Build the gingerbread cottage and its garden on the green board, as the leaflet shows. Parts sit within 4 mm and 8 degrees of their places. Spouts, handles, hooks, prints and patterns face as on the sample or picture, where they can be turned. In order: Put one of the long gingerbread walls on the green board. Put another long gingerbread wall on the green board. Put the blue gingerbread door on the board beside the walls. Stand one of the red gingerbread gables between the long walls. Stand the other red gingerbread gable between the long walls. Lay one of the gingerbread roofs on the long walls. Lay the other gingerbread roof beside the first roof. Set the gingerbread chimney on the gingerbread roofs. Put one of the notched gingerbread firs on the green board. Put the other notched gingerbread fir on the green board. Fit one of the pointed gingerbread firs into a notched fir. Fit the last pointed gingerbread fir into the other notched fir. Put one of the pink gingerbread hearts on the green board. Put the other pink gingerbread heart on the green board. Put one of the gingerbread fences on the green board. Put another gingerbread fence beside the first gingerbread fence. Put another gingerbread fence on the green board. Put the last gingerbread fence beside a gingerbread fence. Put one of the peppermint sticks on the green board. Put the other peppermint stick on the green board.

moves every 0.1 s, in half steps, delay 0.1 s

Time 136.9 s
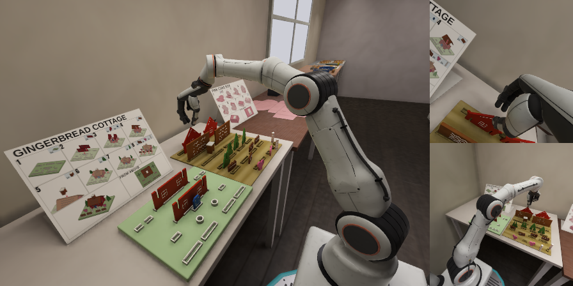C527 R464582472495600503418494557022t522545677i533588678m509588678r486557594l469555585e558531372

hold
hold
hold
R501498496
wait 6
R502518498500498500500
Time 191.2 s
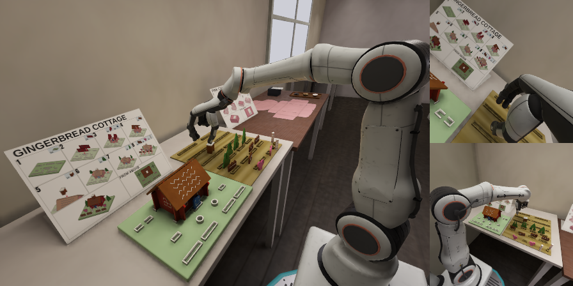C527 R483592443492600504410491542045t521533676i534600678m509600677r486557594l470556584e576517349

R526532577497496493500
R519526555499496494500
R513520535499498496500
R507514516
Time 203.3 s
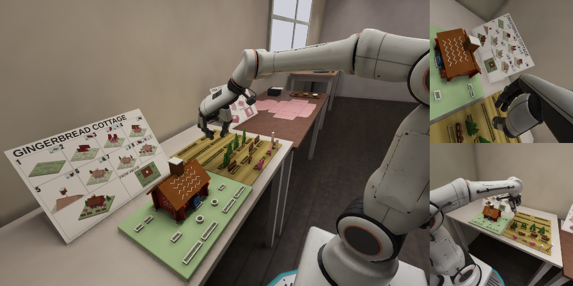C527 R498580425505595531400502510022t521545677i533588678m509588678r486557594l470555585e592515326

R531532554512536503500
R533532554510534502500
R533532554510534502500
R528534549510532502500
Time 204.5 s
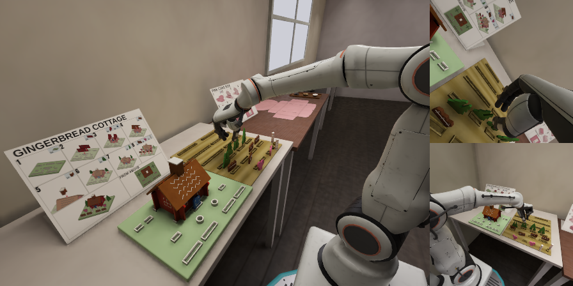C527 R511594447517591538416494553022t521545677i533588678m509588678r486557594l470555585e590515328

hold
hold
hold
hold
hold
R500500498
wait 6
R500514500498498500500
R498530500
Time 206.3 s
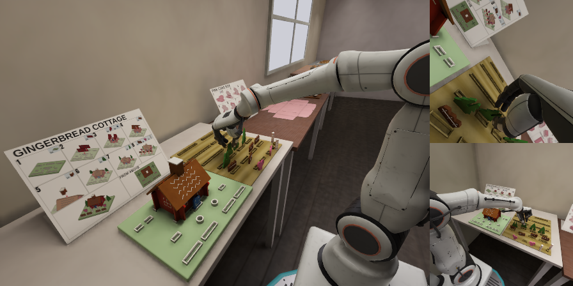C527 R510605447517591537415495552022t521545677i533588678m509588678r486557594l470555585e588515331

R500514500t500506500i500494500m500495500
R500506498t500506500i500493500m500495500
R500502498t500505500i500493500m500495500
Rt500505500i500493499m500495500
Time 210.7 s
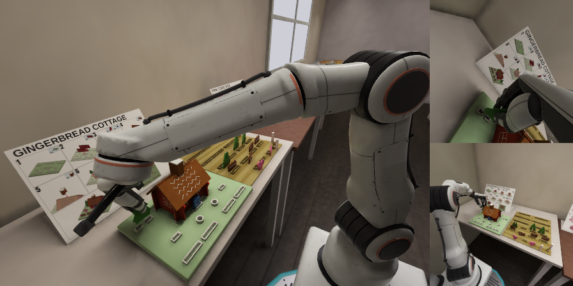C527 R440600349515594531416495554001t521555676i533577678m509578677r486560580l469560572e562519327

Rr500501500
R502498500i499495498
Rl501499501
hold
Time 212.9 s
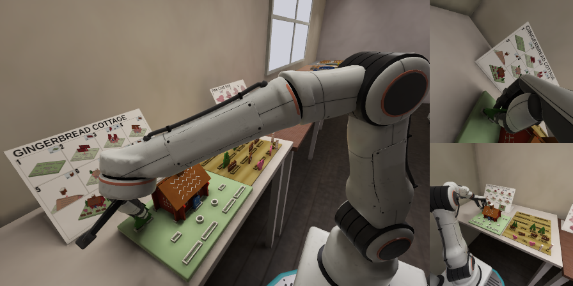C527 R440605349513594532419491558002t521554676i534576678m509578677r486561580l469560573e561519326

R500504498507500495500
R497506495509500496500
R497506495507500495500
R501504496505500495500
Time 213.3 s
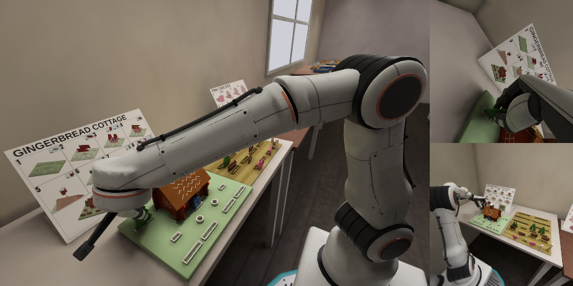C527 R440606349516592537418491557002t521554676i534576678m509578677r486561580l469560573e558520325

hold
hold
hold
R502498500t501503499i499497499m500499499
R502496500t500499500i500499500m500499500
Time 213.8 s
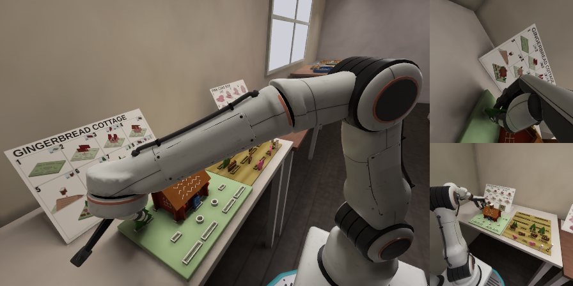C527 R440606349517591538418491557002t521554676i533576678m509578677r486561580l469560573e557521325

Ri500501500m500501500
Rt500499500i500502500m500502500
Rt500498500i500503500m500503500
Rt500497500i500503500m500503500
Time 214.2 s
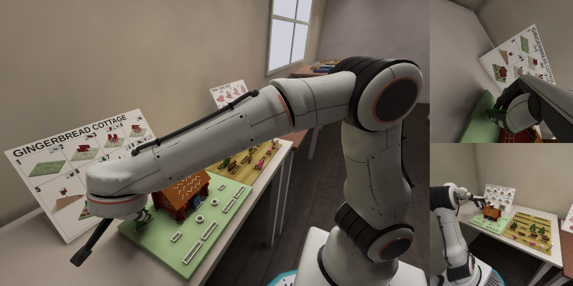C527 R440606348517591538418491557006t521552677i534578678m509580677r486561580l469560573e557520325

Rt500495500i500507500m500505500r500497504l501497503
Rm500505500r500498504l500498504
Ri500505500r500498509l501497508
Rr500499507l500499505
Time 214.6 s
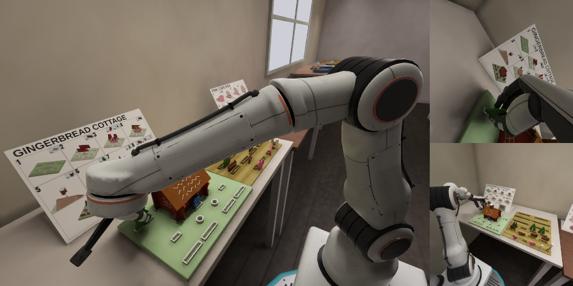C527 R440606349517591538418491557017t521547677i534585678m509586677r486559585l469557577e557520325

R502494500t501500500r500500505
R502478500r500500503l501500502
R502458500r500500503l501500502
R502436502l501500502
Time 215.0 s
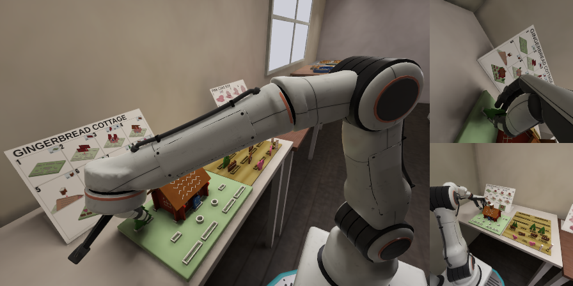C527 R439602349517591538418491557018t521547677i534586678m509586677r486558592l470556582e558520325

R503420505r500499502l500500502
R512406511l500500502
R522402521498500502500
R535408538495500505500
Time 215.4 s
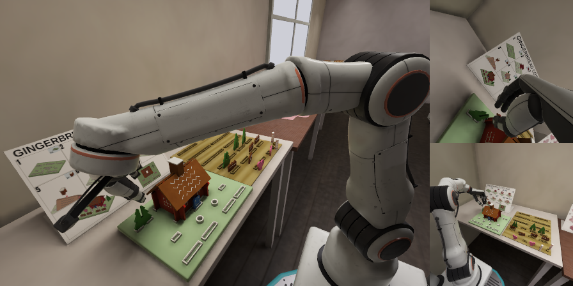C527 R441583351516591537418491557018t521547677i534586678m509586677r486557594l469556584e563518326

R545422555493500505500t500498500i500502500m500502500
R556442565491500504500
R562454573491500504500
R569470578490500506500
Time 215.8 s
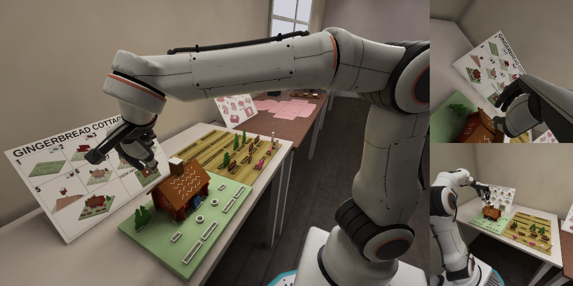C527 R452569364513594532418492557022t521545677i534588678m509588677r486557594l469556584e578515329

R571482579490500506500
R573490581490500506500
R569494580490500506500
R571500581490500506500
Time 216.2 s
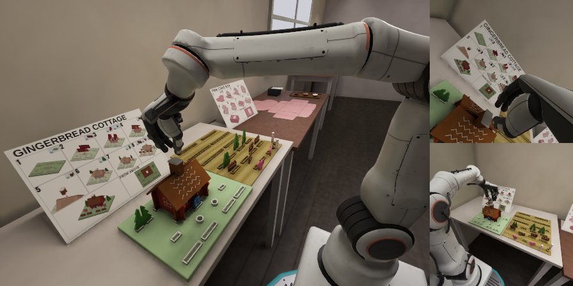C527 R467567381508597524418493557022t521545677i534588678m509588677r486557594l469556584e593515329

R571502581490500506500
R573504581490500506500
R571504581490500506500
R569508580492502507500
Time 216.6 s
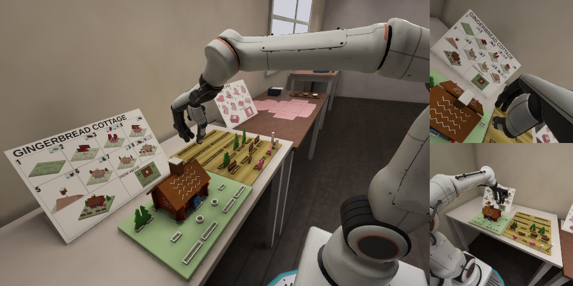C527 R482568398503599516418493557022t521545677i534588678m509588677r486557594l469556584e600515323

R569514578492502507500
R568522576490500506500
R566532575491500504500
R560544572493500505500
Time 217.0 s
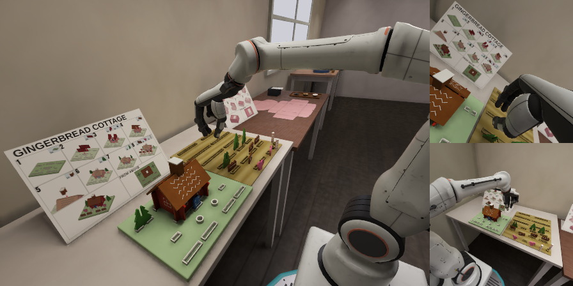C527 R496573415498600508418493557022t521545677i534588678m509588677r486557594l469556584e598516320

R556558565493500505500
R543568548495500503500
R530572533498500502500
R517562516
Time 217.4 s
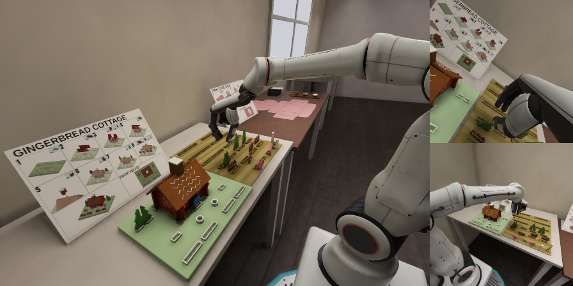C527 R505585425495600504418494557022t521545677i534588678m509588677r486557594l469556584e594515322

R509546506
R504526501
R502512500
R500504500
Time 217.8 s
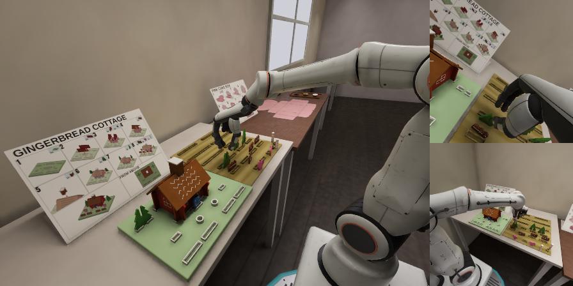C527 R506594427495600504418494557022t521545677i534588678m509588677r486557594l469556584e593515323

hold
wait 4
R500500498
hold
R500500498
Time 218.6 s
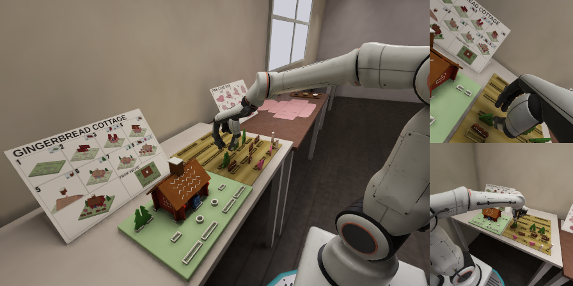C527 R506595427495600504418494557022t521545677i534588678m509588677r486557594l469556584e593515323

hold
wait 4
R500516500498498502500
R498532500498496502500
R500538500
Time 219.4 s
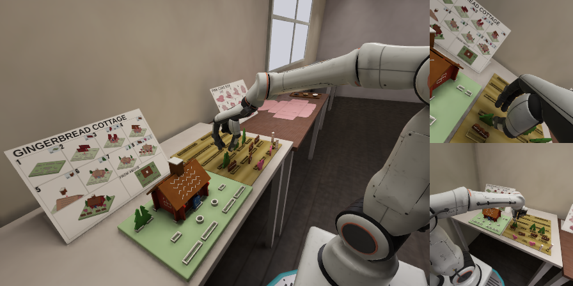C527 R506596427495600503418494557022t521545677i534588678m509588677r486557594l469556584e592515324

R500532500500498500500t500503500i500498500m500498500
R500520500t500505500i500495500m500496500
R502510500t500505500m500496500
R502502500t500505500i500495500m500496500
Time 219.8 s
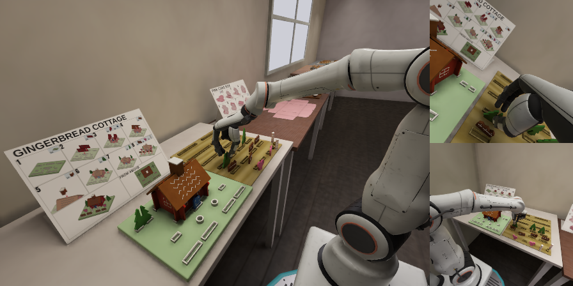C527 R506603427495600503417494555015t521548677i534585678m509585678r486557594l469556584e591515326

Rt500504500i500495500m500496500
Rt500504500i500495500m500496500
Rt500504500i500495500m500496500
Rt500504500i500495500m500496500
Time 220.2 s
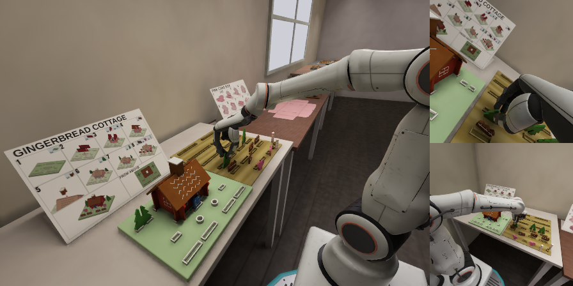C527 R506604427495600503417494556005t522553677i534579678m509580678r486557594l469556584e591515326

Rt500499500i500499500m500495500
R500498498t500503499i499498499m500500499
R500482498t501508497i499497498m500499498r500500498l501500498
R497466497t501513496i499495498m500499498r500500496l501501496
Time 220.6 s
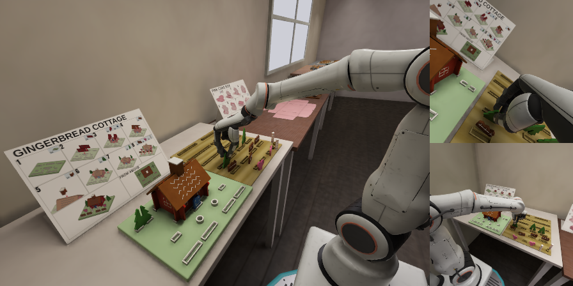C527 R506603427495600503417494556003t521553677i534577678m509578678r486557594l469556584e591515325

R477458485m500497499r500500496
R454462468498500502500t501510497m499496499r500500496l501501496
R430470452495498503500t501509497r500500496l501501497
R418480442495498503500r500500496l500501497
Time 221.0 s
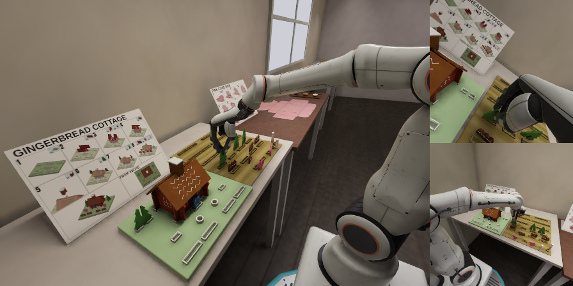C527 R499595422494600502417494556001t521556676i534577678m509579678r486557588l470557579e592515325

R418490442495498503500r500501496l500501497
R427498448495498505500r499501496l500501497
R446506464
R466510476497500503500r499501497l500501497
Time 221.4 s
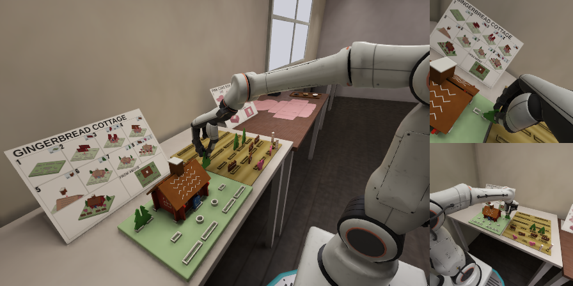C527 R482593410492600498416494555001t521555676i534577678m508579678r486558583l470559575e591515327

R484510488
R495506495r500502498
R500502498
hold
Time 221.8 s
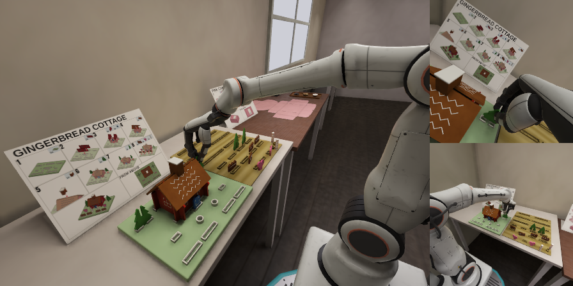C527 R478595407491600497417494555001t521555676i534577678m508579678r486559581l469560573e590515328

R502500500i498494498r500502499
hold
hold
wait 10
R502506500498504502500
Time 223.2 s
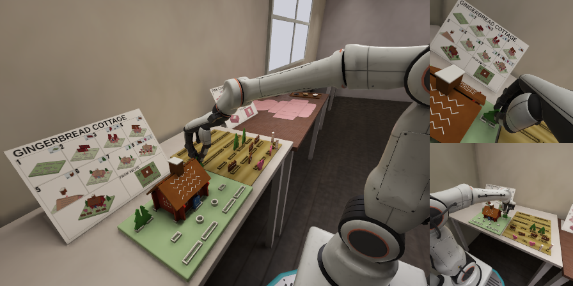C527 R478595408491600497417494555001t521555676i533577678m508578677r486561580l469559572e590515328

R503514503497506505500
R503518503497504505500
R504516501
R502512500
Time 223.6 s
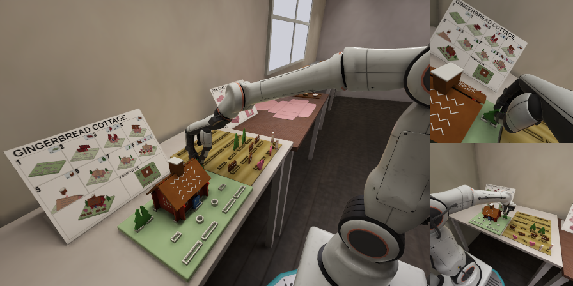C527 R478598408488599495418493557001t521555676i533577678m508578677r486561580l469559572e590515328

R502508500
hold
R502502500502500498500
R498504498507500495500
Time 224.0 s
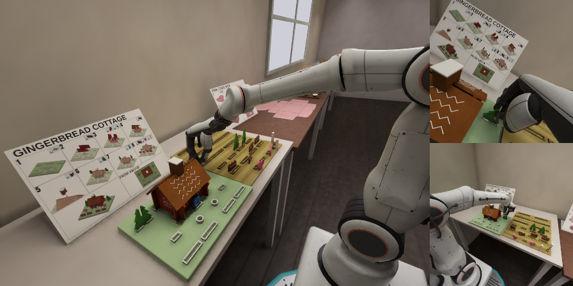C527 R479600408489599496418493557001t521555676i533577678m508578677r486561580l469559572e590515328

R495506493510500492500
R496506491510500494500
R497504493507500497500
hold
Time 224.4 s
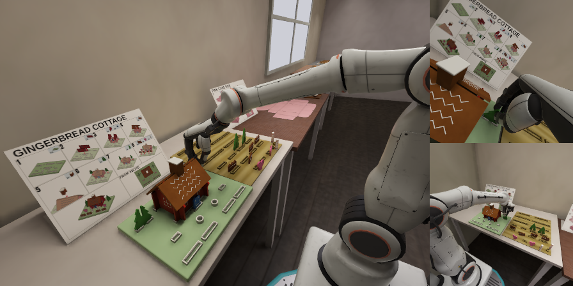C527 R478601407492600502418493557001t521555676i533577678m508578677r486561580l469559572e590515328

hold
hold
Rt500504499i500497499m500498499
R502500500t500499500i500499500m500499500
Ri500501500m500501500
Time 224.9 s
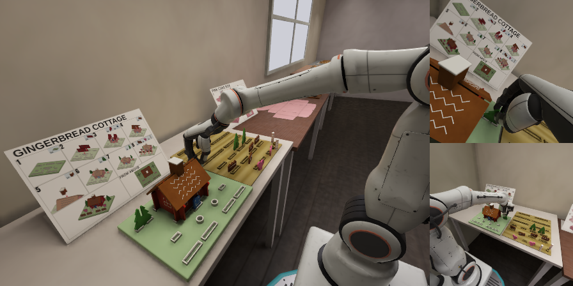C527 R478601407492600503418492557002t521554676i534577678m508578677r486561580l469559572e591515328

Rt500499500i500502500m500502500
Rt500499500i500503500m500503500
Rt500498500i500503500m500503500
Rt500494500i500507500m500505500r500497504l501497503
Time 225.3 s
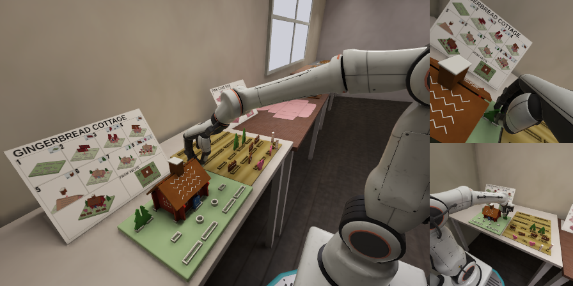C527 R478601407493600502418492557007t521552676i533580678m508581678r486561580l469559572e591515328

Rr500496505l501497505
Rt501496500m500503500r500498509l501498508
R500494498r500499507l500499506
R500480498r500500506l500499505
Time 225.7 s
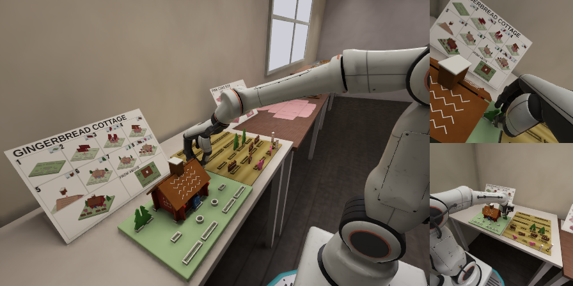C527 R478601407493600502418493557017t521547676i533586678m508585677r486558588l470556579e591515328

R502460500
R505434505500502498500r500500503l501500503
R508416512500506498500t500497500i500503500m500503500
R519414527498518498500t500491500i500508500m500509500
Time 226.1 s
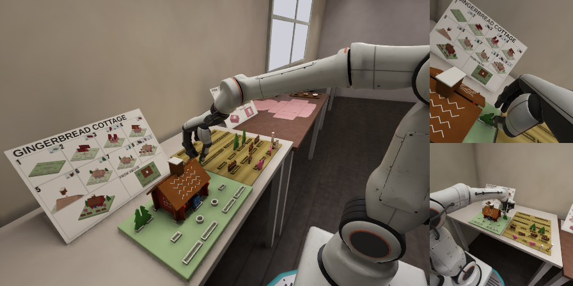C527 R479588408493600503419493559019t521546676i533587678m508586677r486557593l470555584e593515326

R532432544499528496500t500486500i500513500m500514500
R537460555499534494500
R539484557500536492500i500506500
R540500560500536492500
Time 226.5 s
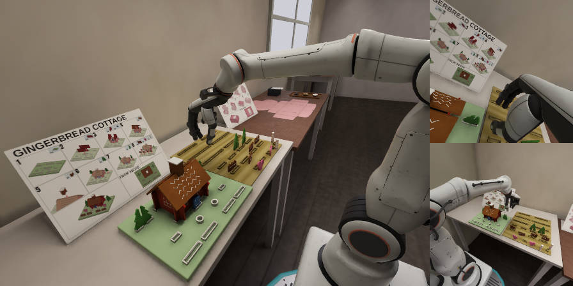C527 R486578419497600503435496576046t521533676i534600678m509600677r486557593l470556585e591515327

R540506560500536492500
R541510558500538490500
R540510560502538490500
R540512560502536492500
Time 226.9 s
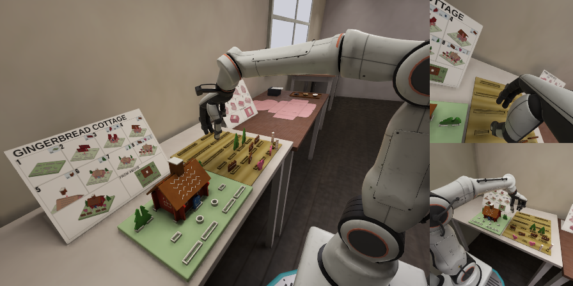C527 R494580430503600502456500590047t521532676i534600678m509600677r486557593l470556585e588515330

R541512558500536492500
R541510558500538492500
R540512560502538490500
R540514560502536490500
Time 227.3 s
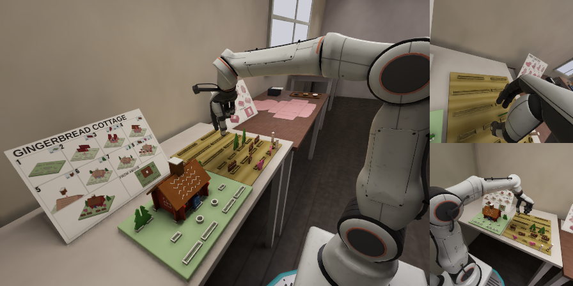C527 R503582443508600499482502598047t521532676i534600678m509600677r486557593l470556585e582515336

R540514560500536492500
R540514560500536492500
R541516558500536492500
R539516555500534492500
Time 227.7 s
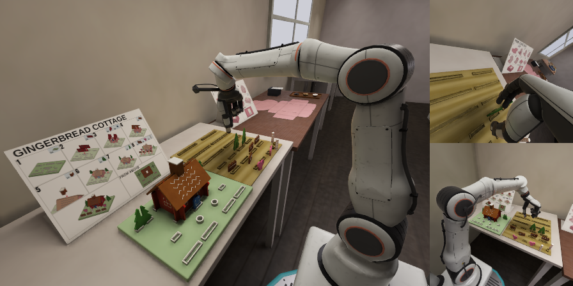C527 R511585456512599496510503599047t521532676i534600678m509600677r486557593l470556585e575517345

R533516548502530492500
R525516536501522494500
R517514524501514496500
R512510513501508496500
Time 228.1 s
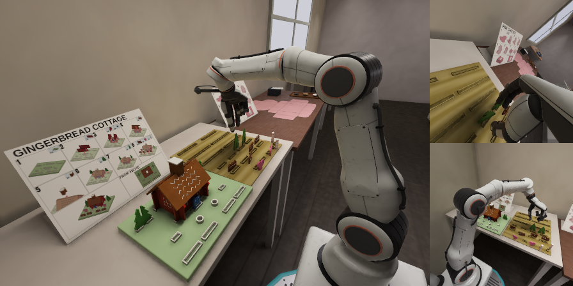C527 R518588465515599493531502595047t521532676i534600678m509600677r486557593l470556585e568521356

R505506503500504498500
R502502500
hold
R502500498
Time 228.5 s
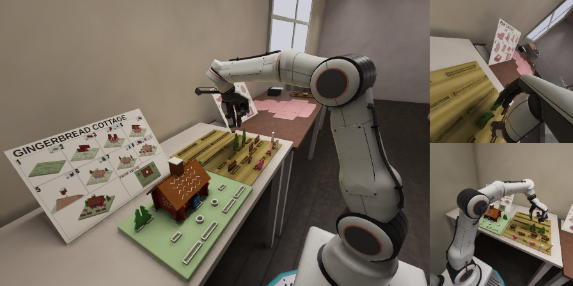C527 R519590466516599493532502595047t521532676i534600678m509600677r486557593l470556585e567522357

hold
hold
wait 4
R500516500
R500534500502502500500
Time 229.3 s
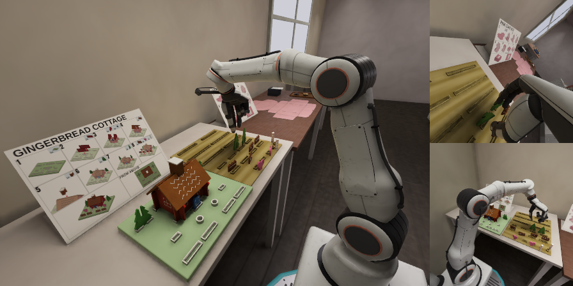C527 R519591466516599493532502595047t521532676i534600678m509600677r486557593l470556585e567522357

R500552500
R500558498
R502550498
R502534498t500503500i500497500m500498500
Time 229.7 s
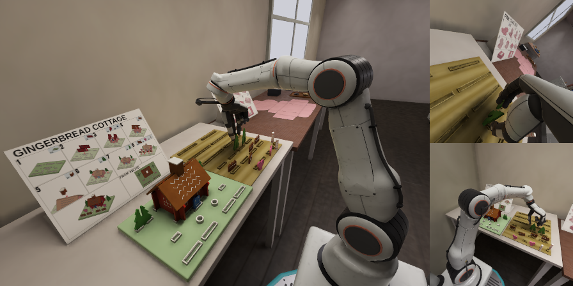C527 R518603466516599493533501594047t521532676i534600678m509600677r486557593l470556585e566522358

R502516498t500508500i500491500m500492500
R500508498t500503500i500496500m500497500
Rt500504499i500498499r500500499l500500499
Rt500501500i500497500m500499500r500500501l500499500
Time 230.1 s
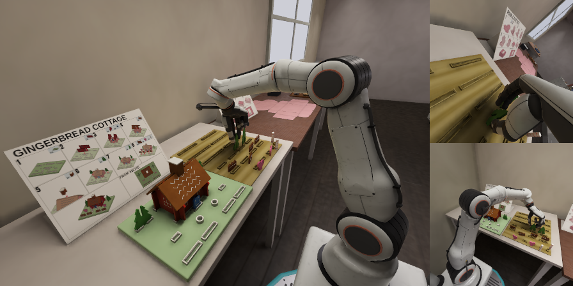C527 R518606466516599493533501594036t521537676i534594678m509596678r486557593l470556585e566522358

R502498498t500503500i500495500m500496500l500500501
Rl500500501
Rt500503500i500497500m500496500
Rt500503500i500499500m500496500
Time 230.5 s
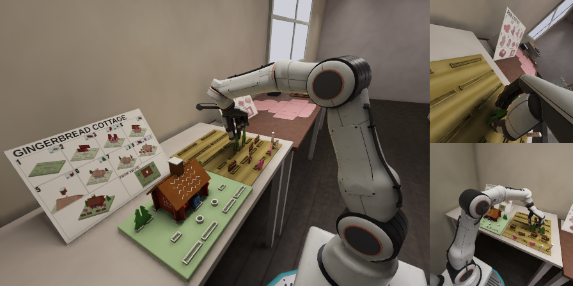C527 R518606466516599493533501594029t522541676i534589678m509592678r486557594l469555585e566522358

R502496498t500503500m501500500
R502482498t500502499i500499499m500499499r500500499l501500499
R500464498t500505499i500497499m500497499r500500496l501501496
R498442498t500507498i499496499m500495498
